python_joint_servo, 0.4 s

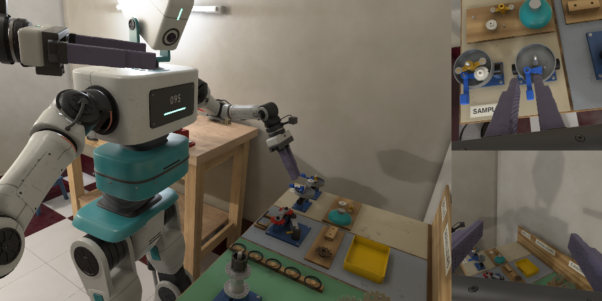R joints 44 55 56 139 -58 95 30, 252 -247 540, 70 71 -7, 71 -70 -5, 128. L joints -22 62 21 130 -124 74 22, 422 386 106, 53 -5 -84, -10 -99 0, 22. Torso joints 395. Base. Camera 613 -675 580, -39 85 -35, 90 44 6
right.servo_j([0.762, 0.954, 0.982, 2.426, -1.020, 1.659, 0.531])
right.gripper.move(0.128)
left.servo_j([-0.383, 1.084, 0.363, 2.276, -2.167, 1.283, 0.383])
left.gripper.move(0.022)
torso.move(0.395)
base.move(0.000, 0.000, 0.000)

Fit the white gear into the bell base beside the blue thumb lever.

right.servo_j([0.762, 0.954, 0.980, 2.425, -1.021, 1.658, 0.531])
left.servo_j([0.172, 1.128, -0.117, 2.063, -2.248, 1.362, 0.601])
left.gripper.move(0.026)
